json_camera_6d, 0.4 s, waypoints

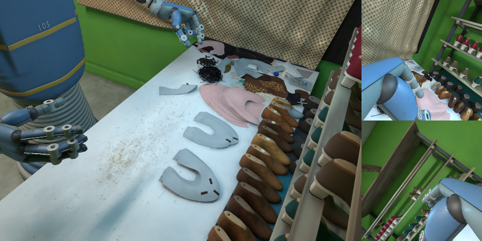R -323 -9 755, 83 -34 43, 55 49 -67, 154, tips 26 -17 196, 37 167 199, 7 168 200, -22 168 194. L 59 -371 1254, 37 93 -1, -84 34 -42, 21, tips 27 -42 197, 28 -107 199, 11 -70 118, -19 -65 105. Camera 916, 11 -69 -72
{"right": {"position": [-0.323, -0.009, 0.755], "rotation": [-0.019, -0.800, -0.600, 0.553, 0.491, -0.673], "gripper": 0.154, "thumb": [0.026, -0.017, 0.196], "index": [0.037, 0.167, 0.199], "middle": [0.007, 0.168, 0.200], "ring": [-0.022, 0.168, 0.194]}, "left": {"position": [0.059, -0.371, 1.254], "rotation": [0.388, -0.162, -0.907, -0.842, 0.337, -0.421], "gripper": 0.021, "thumb": [0.027, -0.042, 0.197], "index": [0.028, -0.107, 0.199], "middle": [0.011, -0.070, 0.118], "ring": [-0.019, -0.065, 0.105]}}

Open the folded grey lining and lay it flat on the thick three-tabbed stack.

{"right": {"position": [-0.323, -0.009, 0.755], "rotation": [-0.019, -0.800, -0.599, 0.553, 0.491, -0.673], "gripper": 0.154, "thumb": [0.026, -0.017, 0.196], "index": [0.037, 0.167, 0.199], "middle": [0.007, 0.168, 0.200], "ring": [-0.022, 0.168, 0.194]}, "left": {"position": [0.003, -0.340, 1.343], "rotation": [0.236, 0.273, -0.933, -0.967, 0.159, -0.198], "gripper": 0.027, "thumb": [0.026, -0.038, 0.198], "index": [0.027, -0.112, 0.200], "middle": [0.011, -0.070, 0.120], "ring": [-0.019, -0.065, 0.106]}}
